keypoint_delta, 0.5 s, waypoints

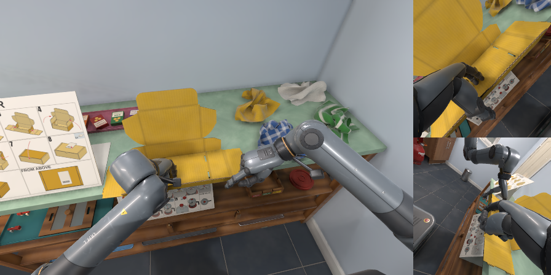R 122 518 301, -18 98 -2, -98 -18 -10, 0, tips 35 78 95, 29 110 121, 6 41 65, -13 37 60. L -121 550 307, 5 99 -13, -8 -12 -99, 77, tips 17 0 124, 28 -94 125, 6 -93 124, -17 -94 121. Base. Camera 1395, 0 73 68, 100 0 0

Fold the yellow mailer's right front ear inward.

R497548533504501499495500498t500499499i500500500m500500500r500500501 L500509503500498491500502500t500500500i500501500m500494500r500500500 B500500500
